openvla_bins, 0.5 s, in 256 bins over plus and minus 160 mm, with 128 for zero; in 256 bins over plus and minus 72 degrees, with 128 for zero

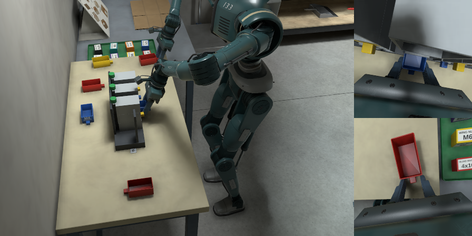R -96 -312 1813, -36 77 53, -32 -63 71, 38. L -137 -45 1465, -43 72 55, -16 -66 74, 48. Base. Camera 1875, 0 -74 -67

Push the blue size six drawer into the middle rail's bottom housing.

128 128 128 128 128 128 17 128 128 128 128 128 128 141 128 128 128
